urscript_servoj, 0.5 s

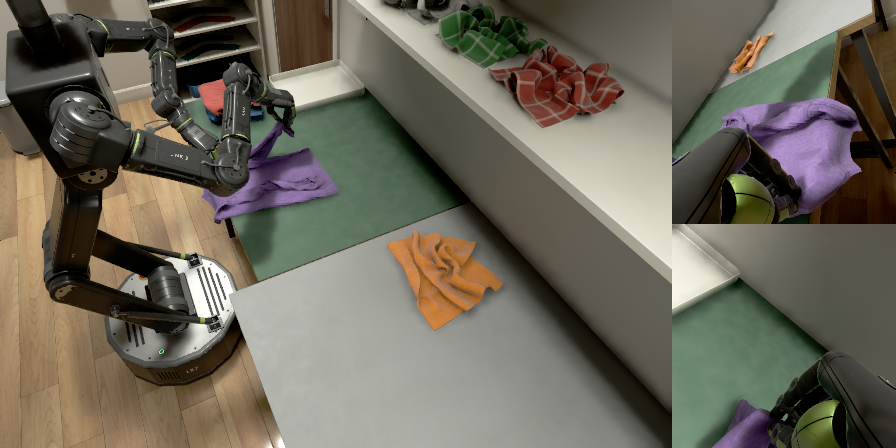R joints 52 11 -59 96 15 -90 58, 540 9 959, 8 1 -100, 100 4 8, 0, tips 16 38 122, 20 52 125, 3 44 124, -13 47 122, -27 50 110. L joints 61 39 -110 132 9 -54 63, 285 11 856, 6 -9 -99, -58 81 -11, 0, tips 13 -41 125, 23 -49 125, 4 -52 126, -13 -47 121, -28 -49 110. Torso joints 476. Base. Camera 199 -1102 1803, 28 59 -76, 91 -42 0
servoj([0.9156, 0.1850, -1.0318, 1.6681, 0.2661, -1.5792, 1.0061]) # right
rq_move(255) # right
set_thumb([0.016, 0.038, 0.122]) # right
set_index([0.020, 0.052, 0.125]) # right
set_middle([0.003, 0.044, 0.124]) # right
set_ring([-0.013, 0.047, 0.122]) # right
set_little([-0.027, 0.050, 0.110]) # right
servoj([1.0721, 0.6818, -1.9144, 2.3107, 0.1536, -0.9364, 1.1019]) # left
rq_move(255) # left
set_thumb([0.013, -0.041, 0.125]) # left
set_index([0.023, -0.049, 0.125]) # left
set_middle([0.004, -0.052, 0.126]) # left
set_ring([-0.013, -0.047, 0.121]) # left
set_little([-0.028, -0.049, 0.110]) # left
set_torso([0.476])
set_base([0.000, 0.000, 0.0000])

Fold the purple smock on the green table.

servoj([0.8771, 0.2905, -0.9810, 1.8596, 0.2537, -1.7387, 1.0760]) # right
set_thumb([0.018, 0.056, 0.115]) # right
set_index([0.020, 0.040, 0.120]) # right
set_middle([0.005, 0.040, 0.121]) # right
servoj([1.2560, 0.6136, -2.0031, 2.2390, 0.4007, -0.7544, 0.9216]) # left
set_thumb([0.018, -0.069, 0.113]) # left
set_index([0.019, -0.033, 0.118]) # left
set_middle([0.004, -0.044, 0.121]) # left
set_ring([-0.013, -0.048, 0.122]) # left
set_torso([0.477])
set_base([0.000, 0.000, -0.0002])
